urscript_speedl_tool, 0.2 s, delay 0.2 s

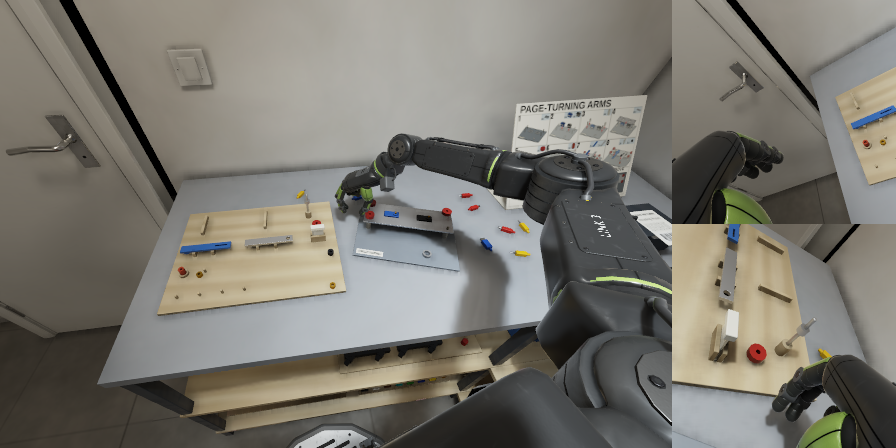R 52 508 550, 0 100 -1, -94 0 33, 32, tips 16 27 124, 24 74 126, 6 74 125, -10 40 66, -22 39 59. L -390 194 141, 0 100 0, 39 0 -92, 96, tips 15 12 123, 21 -106 124, 4 -106 125, -13 -107 122, -28 -104 102. Base. Head -23 46. Camera 569, 0 72 70, 100 0 0

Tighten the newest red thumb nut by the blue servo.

speedl(in_tool([-0.007, -0.043, -0.004, 0.00, 0.00, 0.00]), a=5) # right
rq_move(149) # right
set_thumb([0.002, -0.006, -0.001]) # right
set_index([0.000, 0.000, 0.000]) # right
set_middle([0.000, 0.000, 0.000]) # right
set_ring([0.000, 0.000, 0.000]) # right
set_little([0.000, 0.000, 0.000]) # right
speedl(in_tool([-0.004, 0.000, 0.001, 0.00, 0.00, 0.00]), a=5) # left
rq_move(0) # left
set_thumb([0.000, 0.000, 0.000]) # left
set_index([0.000, 0.000, 0.000]) # left
set_middle([0.000, 0.000, 0.000]) # left
set_ring([0.000, 0.000, 0.000]) # left
set_little([0.000, 0.000, 0.000]) # left
set_base([0.000, 0.000, 0.00])
set_head([0.00, 0.00])
